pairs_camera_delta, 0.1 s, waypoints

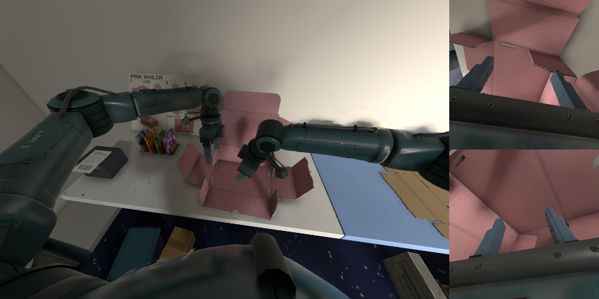R 70 72 528, -17 50 85, -52 69 -51, 64. L -43 13 573, 3 84 54, 24 -53 81, 91. Base. Head 13 42. Camera 494, 0 -74 -67

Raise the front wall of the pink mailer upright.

R: position x=+15 y=+7 z=-17 rotation rx=+5.7 ry=+5.5 rz=+8.8 grip=-26 | L: position x=-2 y=+11 z=+8 rotation rx=-1.4 ry=-0.4 rz=+0.3 grip=+1 | base forward=+0 left=+0 turn_left=+0.0 | head pan=+0.2 tilt=-0.1
